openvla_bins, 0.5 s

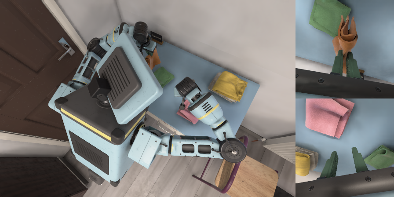R 217 -21 822, 23 14 96, -97 4 23, 34. L 16 -290 905, 25 23 94, -84 -43 33, 9. Base. Camera 1746, -10 -38 -92

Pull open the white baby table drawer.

128 128 128 128 128 128 78 128 128 128 128 128 128 17 86 145 69
